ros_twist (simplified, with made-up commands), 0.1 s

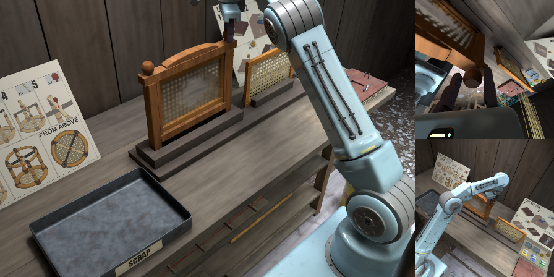R 654 -140 309, 0 1 -100, 81 -59 -1, 43. Base. Camera -98 618 779, 58 -52 -63, -67 -74 0

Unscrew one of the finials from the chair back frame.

twist: {linear: {x: -0.036, y: -0.023, z: 0.003}, angular: {x: 0.01, y: 0.02, z: -2.08}}
gripper: {position: 0.043}
cmd_vel: {linear: {x: 0.000, y: 0.000}, angular: {z: 0.00}}
